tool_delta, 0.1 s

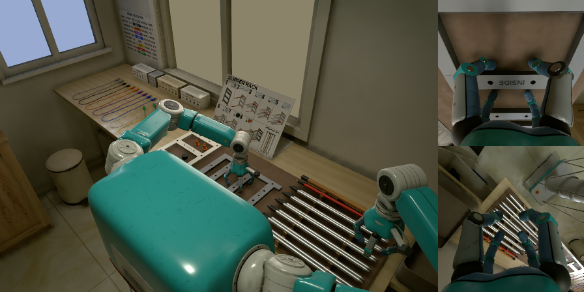R 356 666 456, 0 100 0, -72 0 69, 40, tips 0 -27 123, 27 0 123, 0 27 123, -27 0 123. L 56 917 942, -1 100 1, 0 1 -100, 77, tips 0 45 122, 40 0 122, 0 -46 123, -45 0 123. Base. Camera 946, -2 61 80, 100 3 0

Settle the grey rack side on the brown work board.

R499500500500500500501t500501499i501500500m500501500r499500500 L500499495500500500499t500496501i509500501m500500500r501500500 B500500500
